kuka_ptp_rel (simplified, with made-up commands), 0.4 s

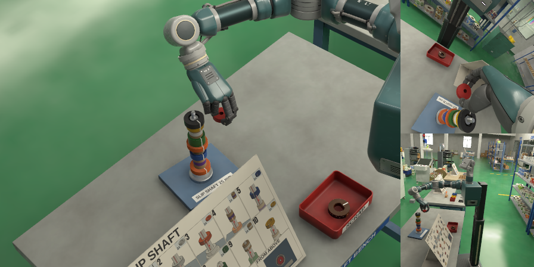R joints 85 19 -85 73 122 -99 -99, 494 15 261, -1 1 -100, -92 40 1, 33, tips 14 22 124, 24 71 126, 6 70 125, -10 43 56, -22 42 51. Torso joints 753. Base. Camera -86 976 1396, 38 -57 -73, -87 -48 -8

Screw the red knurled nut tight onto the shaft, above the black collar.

PTP_REL {A1 3.60, A2 -10.59, A3 -1.75, A4 -16.31, A5 -2.08, A6 -12.48, A7 -18.68}
GRIP(18.0)
SET_torso({t1 2.6})
